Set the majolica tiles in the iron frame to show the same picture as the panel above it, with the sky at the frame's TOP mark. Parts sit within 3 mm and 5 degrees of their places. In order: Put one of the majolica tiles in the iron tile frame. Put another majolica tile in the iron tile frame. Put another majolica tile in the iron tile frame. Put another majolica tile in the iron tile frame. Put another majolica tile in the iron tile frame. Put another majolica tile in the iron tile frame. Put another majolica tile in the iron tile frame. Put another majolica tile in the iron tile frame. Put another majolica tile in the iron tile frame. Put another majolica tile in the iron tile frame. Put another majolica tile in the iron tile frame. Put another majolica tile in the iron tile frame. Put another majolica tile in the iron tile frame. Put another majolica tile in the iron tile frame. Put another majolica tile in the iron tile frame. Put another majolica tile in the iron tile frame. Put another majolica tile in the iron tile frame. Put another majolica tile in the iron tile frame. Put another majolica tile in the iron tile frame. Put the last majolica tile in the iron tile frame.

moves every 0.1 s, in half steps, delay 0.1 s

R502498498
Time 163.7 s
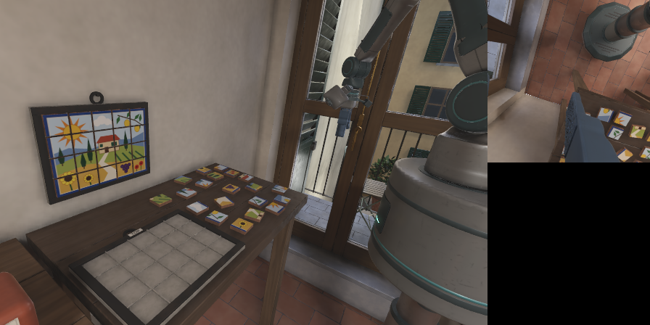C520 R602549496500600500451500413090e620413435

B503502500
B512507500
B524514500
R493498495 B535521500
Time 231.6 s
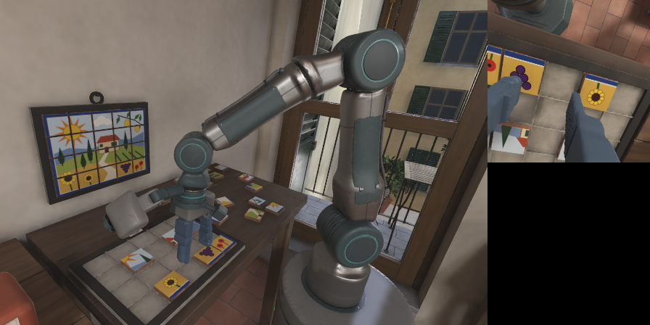C520 R478603367495600493446491416061e559488381

R555500595
R557500595
R559500594
R561502594
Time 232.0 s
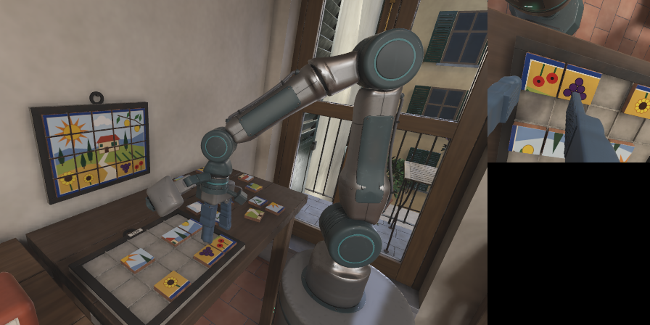C520 R489603387495600493446491416061e569486384

R563502594
R567502593
R569500592
R573500590502502500500
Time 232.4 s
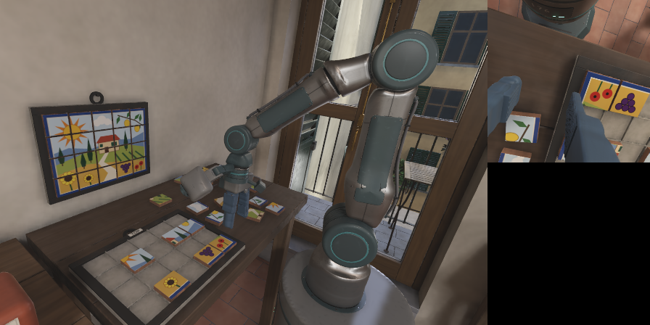C520 R502604406495600493446491416061e577486383

R575500589
R577500589
R579502591
R579504589
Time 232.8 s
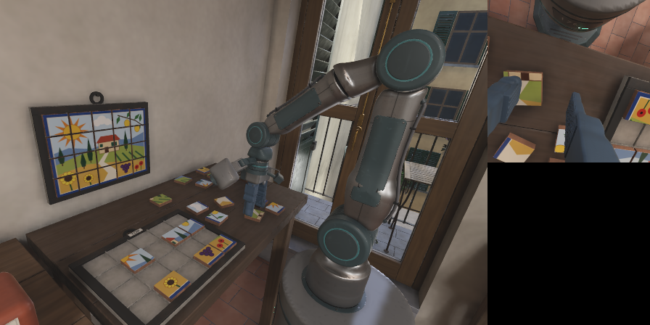C520 R517604424494600492446490417061e581486380

R580504584
R573506573
R563508561504502497500
R545510544
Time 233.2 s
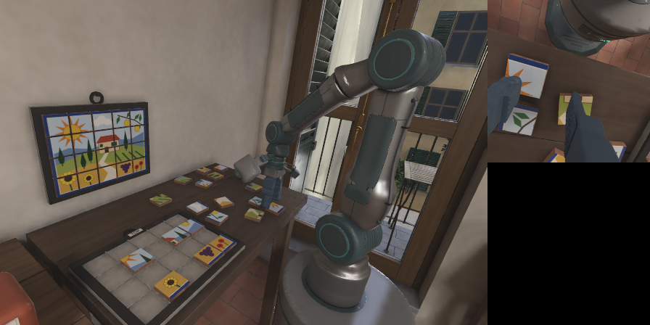C520 R532606440494600493445490417061e579486381

R528510527
R515510513
R507504507
R504500501
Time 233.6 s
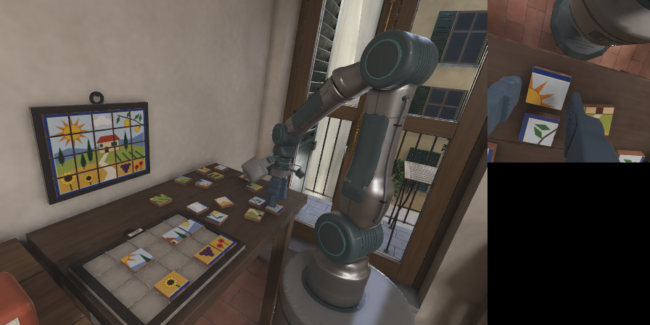C520 R537608445495600494445492417061e577486384

hold
hold
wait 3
R499500496
hold
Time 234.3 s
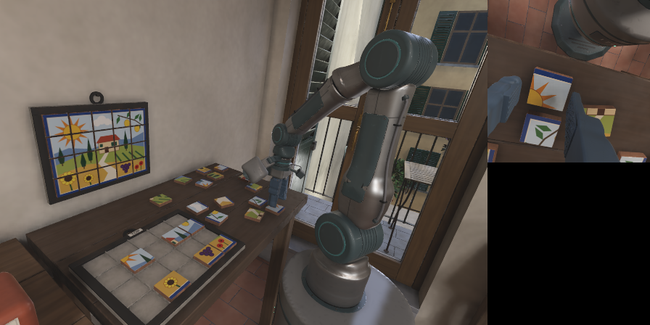C520 R537608446495600494445492417061e577486384

R502498498
hold
R502500498
R500512498
R500526498
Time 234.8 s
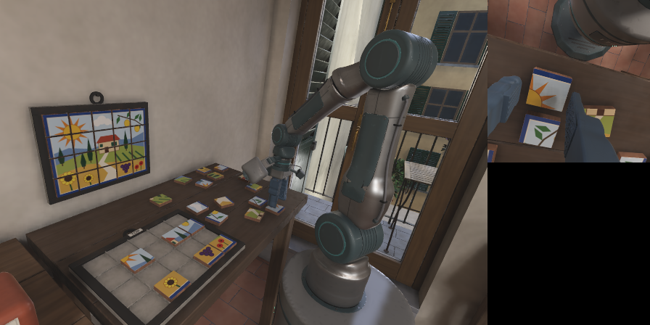C520 R537609445495600494445492417061e577486384

R502530500
R502524500
R502512498
R502504498500500500490
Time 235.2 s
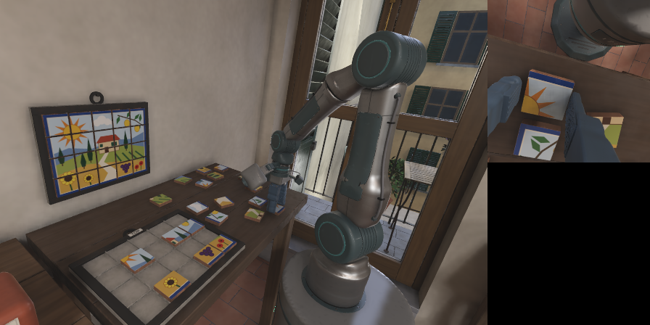C520 R537614445495600494445492417061e574486388

R502498498
hold
hold
hold
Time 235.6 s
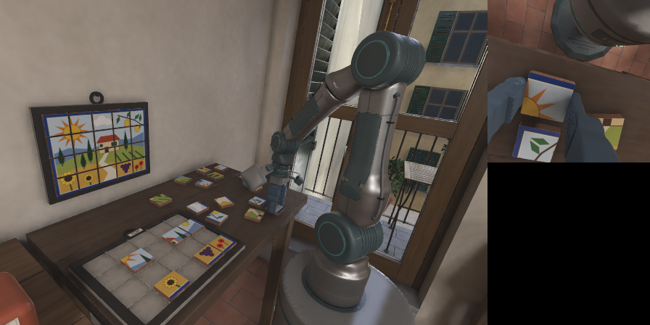C520 R537615445495600494445492417055e574486389

hold
R502492498500500500494
R502470500
R500450498
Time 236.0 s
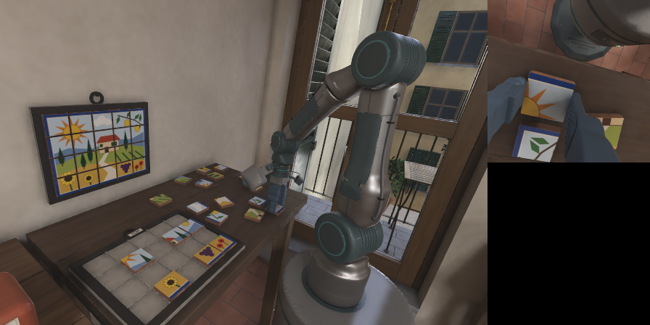C520 R537614445495600493445492417055e574486388

R496454493500494500500
R489472488500484500500
R477486476500470500500
R462490463500458500500
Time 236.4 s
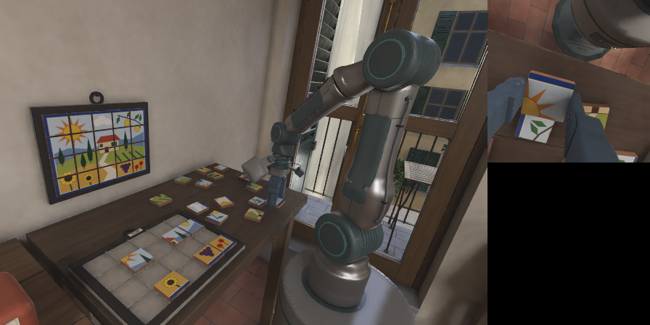C520 R535606444496600494451492413055e577486383

R446492445500442500500
R436494435498430500500
R430496432498424500500
R428496435498424502500
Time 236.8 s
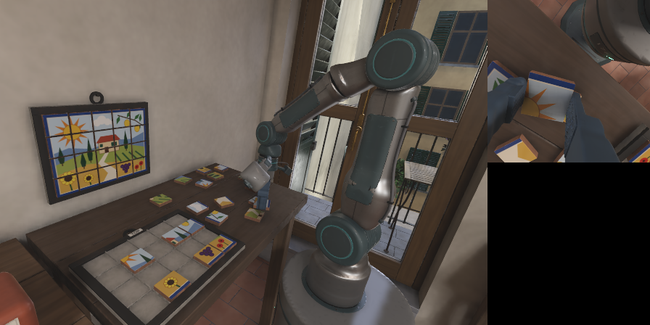C520 R524605433500600493491493401055e578486382

R428498437496424503500
R429498439496424501500
R426498443498426500500
R424496446498426500500
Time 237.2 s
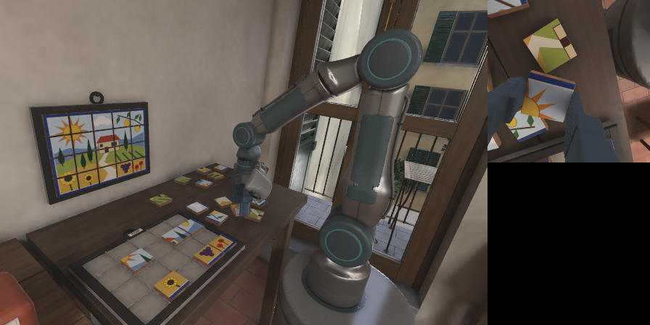C520 R509605420504600493544492410055e574486385

R424496446498424502500
R423498448498424502500
R419498451498424500500
R417498453498424500500
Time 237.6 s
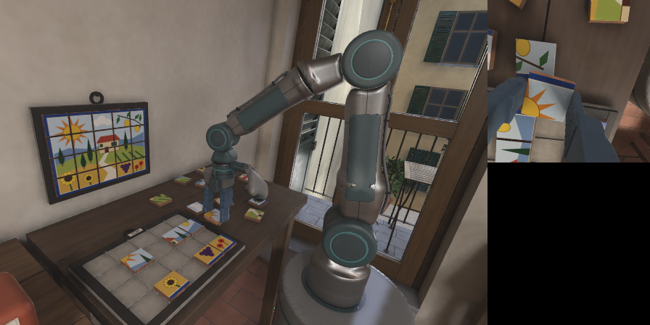C520 R493605410507600496583492445055e564487388

R415498453498424500500
R415496453498424502500
R412496454498426502500
R410496455500426502500
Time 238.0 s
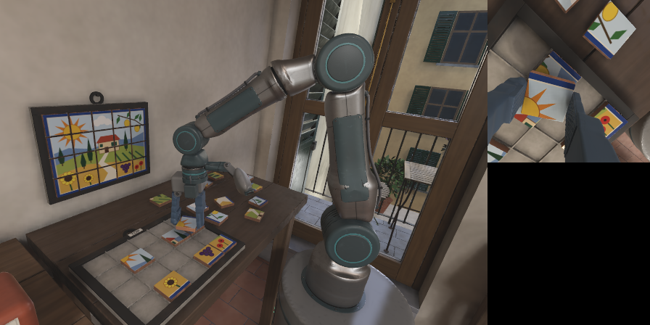C520 R476605400509600500600491497055e551490388

R408498455500424502500
R406498455500424502500
R408498457498426502500
R410500458498428502500
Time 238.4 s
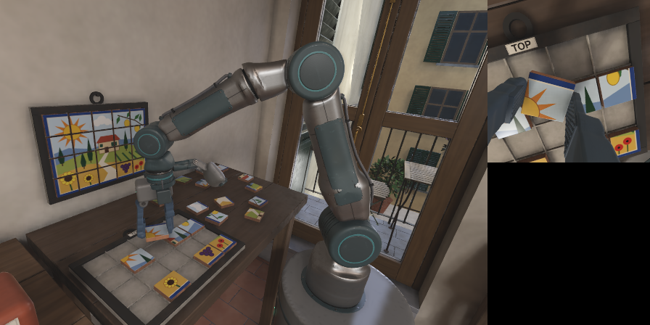C520 R456604391508600505587490548055e536495385

R424502466498436502500
R440504473500448502500
R462502483500464502500
R480502490500478502500
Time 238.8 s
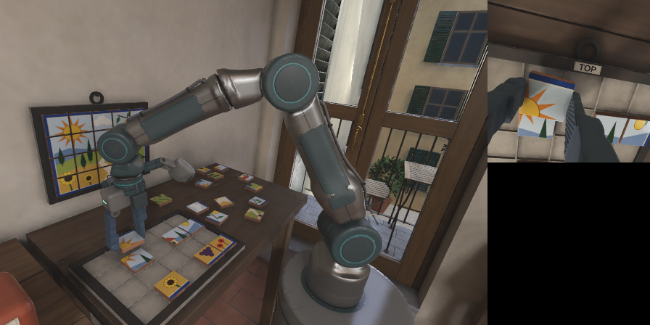C520 R441606384506600508559490580055e524501382

R491502496498490502500
R498500498498496502500
R500498500
hold
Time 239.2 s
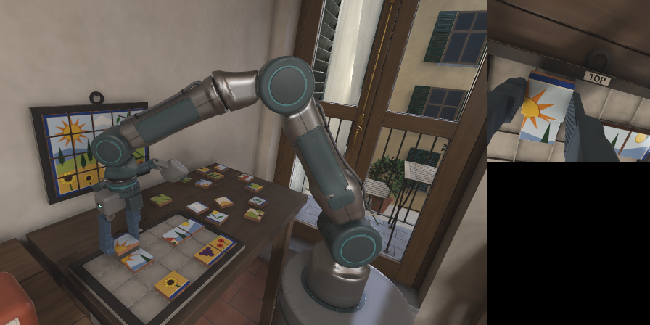C520 R439606383504600508553491584055e522502381

hold
hold
hold
R505496503
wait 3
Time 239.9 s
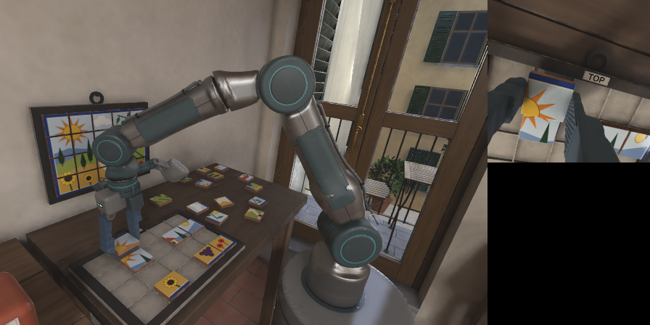C520 R439606383504600507553491584055e522502381

R502508502
R502518502
R502520502
R502514500
R502508500
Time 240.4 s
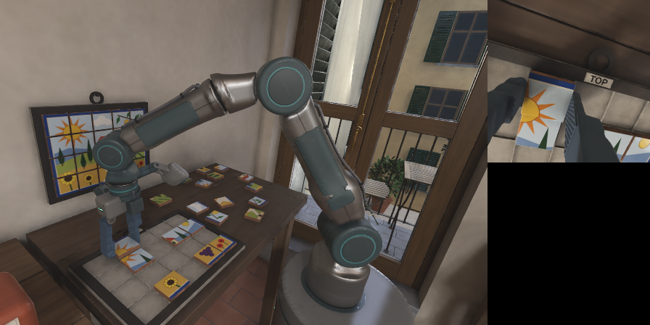C520 R439609383504600507553491584055e521503381

R502506502
hold
hold
hold
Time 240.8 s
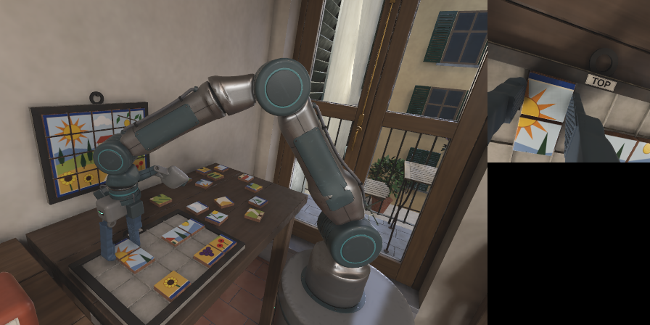C520 R439611383504600507553492584055e520503381

R504498499500500500510
R504498499500500500506
hold
hold
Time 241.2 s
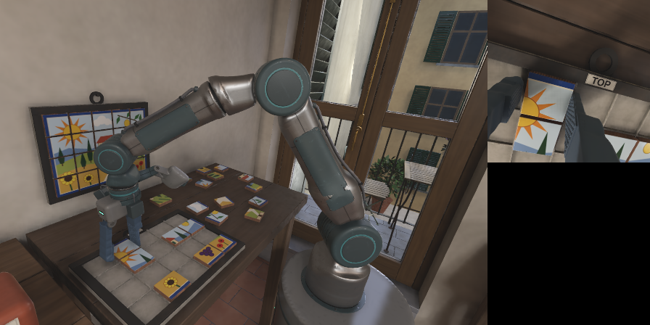C520 R439611383504600507553491584065e520503381

R502484502
R502462502
R505452505500504500500
R508462511500510500500
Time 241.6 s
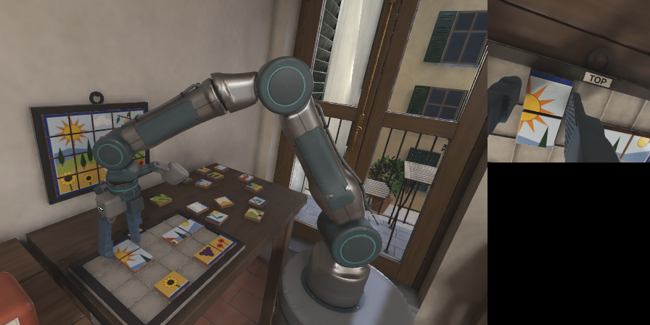C520 R439607383504600508553491584061e522502381

R513476526500516500500
R521486545500522500500
R530490568500526500500
R534494589500526500500
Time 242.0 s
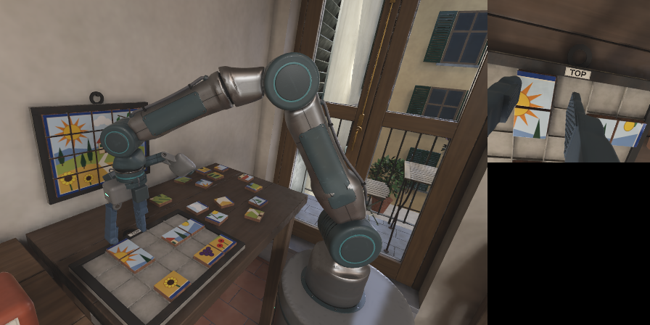C520 R442603390505600507564491577061e525500383

R538496601500526500500
R539500604500526500500
R540498602500526500500
R538498603502526500500
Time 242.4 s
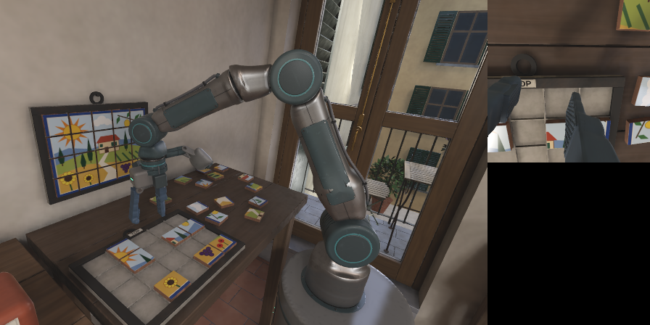C520 R449603410506600505577492564061e529498391

R538498603502528500500
R536500603502528500500
R536500603502526500500
R536500601502526500500
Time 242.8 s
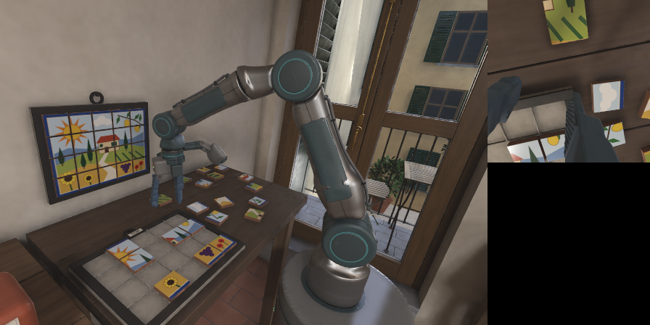C520 R456603431507600504588492547061e532498398

R538500601502526500500
R536500601502526500500
R536500601502526500500
R536500601502526500500
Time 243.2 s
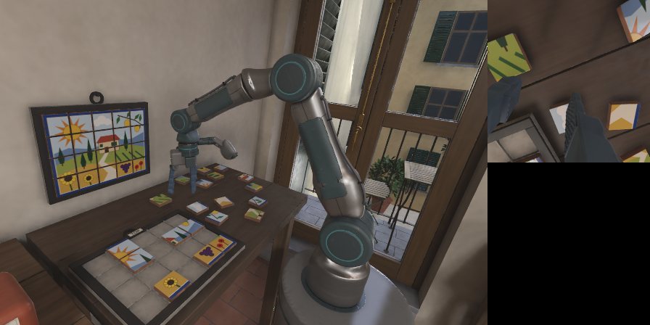C520 R463603452508600503595492530061e533499407

R536500599502526500500
R534498599502526500500
R534498599502526500500
R534500601502528500500
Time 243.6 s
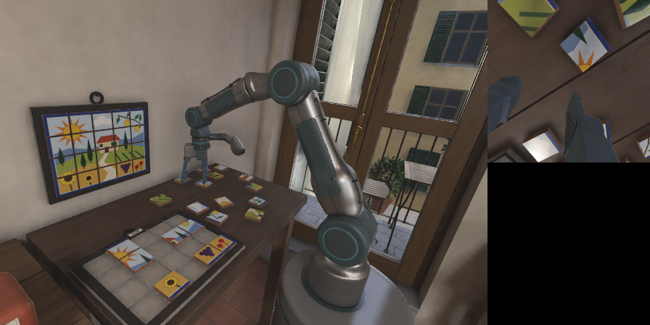C520 R470604473508600501599492512061e533502416

R534500599500528500500
R532500600502526502500
R534500599502526500500
R534500599502526500500
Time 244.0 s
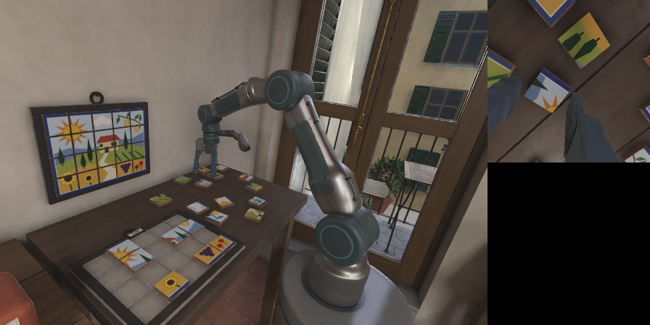C520 R477604494508600500599492493061e533507428

R531500598502526500500
R531500598502526500500
R531500596502526500500
R529502594502526500500
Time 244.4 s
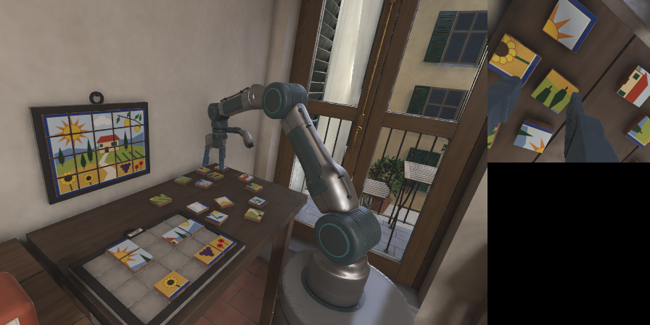C520 R483605514508600498596492474061e533515440

R524504583502526500500
R521508567502526500500
R515508546502524502500
R509508525502518502500
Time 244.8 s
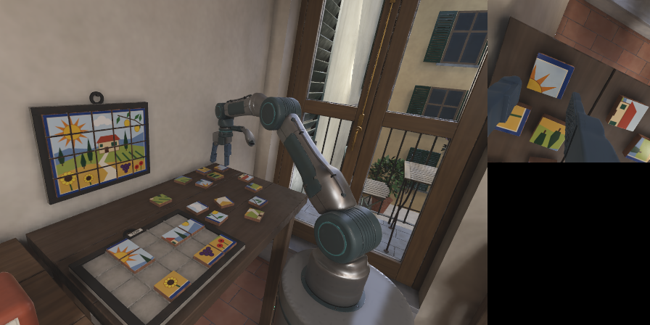C520 R488606531508600496590491457061e533527452

R504506511502512500500
R501504504
R500500500500502500500
hold
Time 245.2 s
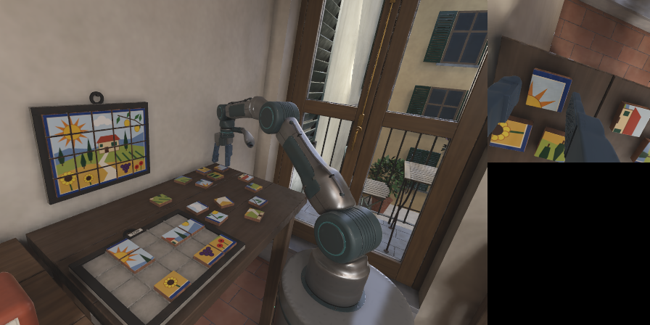C520 R489608534508600496586492450061e533531455

R502496498
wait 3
R501498496
R500496492
R498496492
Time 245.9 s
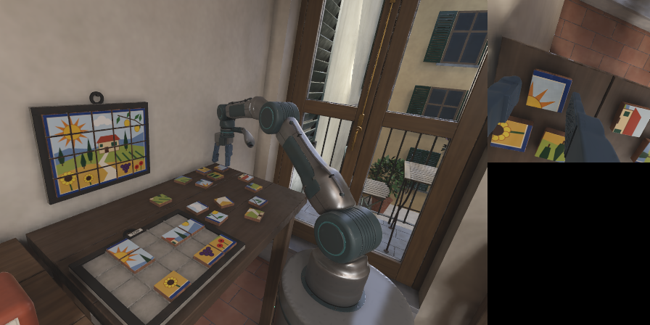C520 R489608534507600496586492450061e533531456

hold
hold
hold
R502510498
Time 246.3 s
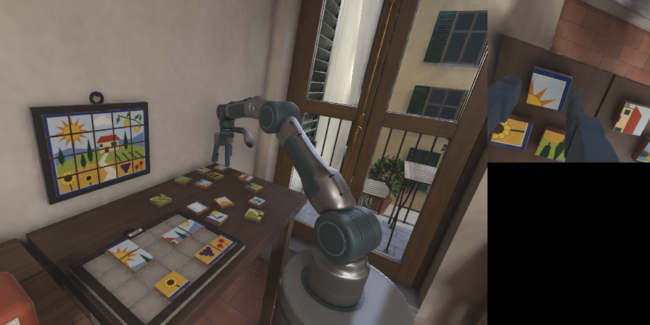C520 R489608533507600496586492450061e533530455

R502524498
R502530498
R502522498
R502510498
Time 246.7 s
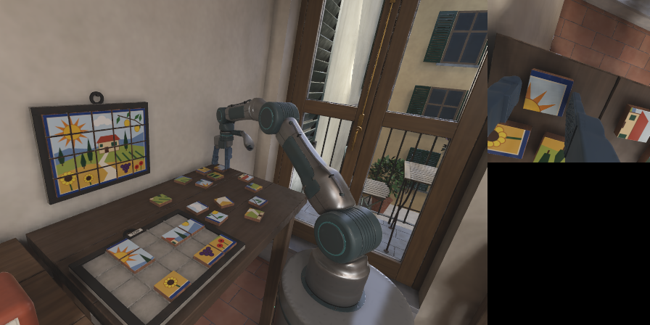C520 R489612533507600496586492450061e533531456

R502502498500500500490
hold
hold
hold
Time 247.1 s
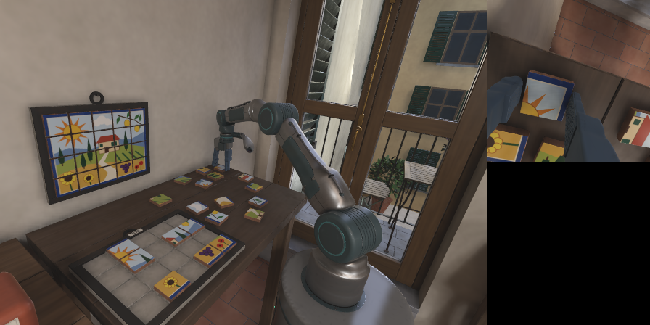C520 R489614533507600496586492450055e532532456

R502494498
R502470498500500500494
R499448496500502500500
R498448488500506500500
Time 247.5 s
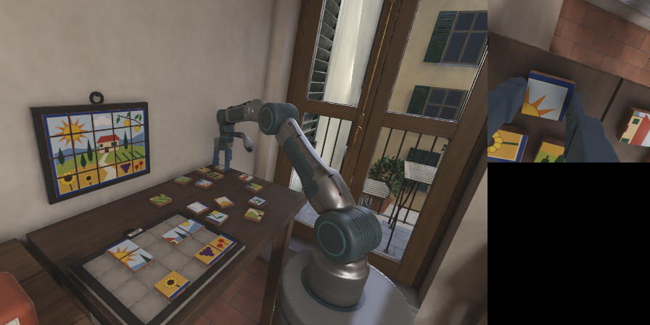C520 R489612534508600496586491450055e533532456

R493470477500514500500
R485484454500526500500
R474490432500538500500
R465490403500550500500
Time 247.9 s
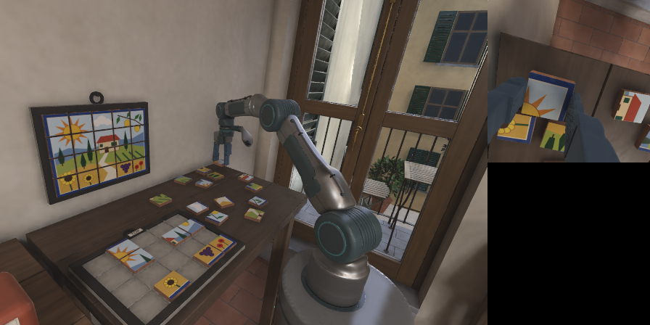C520 R487606529507600495581491441055e533527453

R457492382498556500500
R453494373498558498500
R450496371498558498500
R449496374498558500500
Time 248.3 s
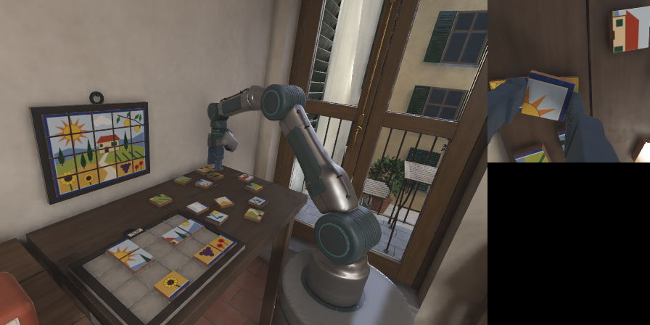C520 R479605507505600493553491416055e532516440

R449494374498558502500
R449494375498560502500
R449496377496560501500
R448496380496558501500
